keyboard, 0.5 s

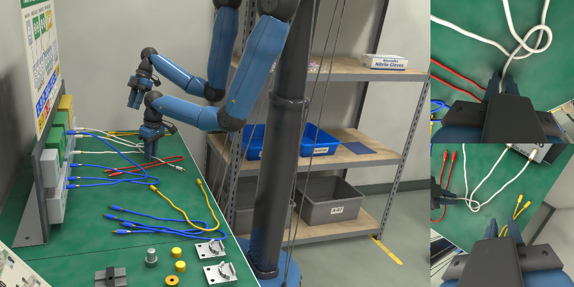R -316 467 1451, -24 89 -38, -85 0 53, 24. L -210 596 1247, -7 100 5, 53 0 85, 19. Base. Camera 613, 3 39 92, 100 -7 0

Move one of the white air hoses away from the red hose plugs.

L> f1 s1 x19
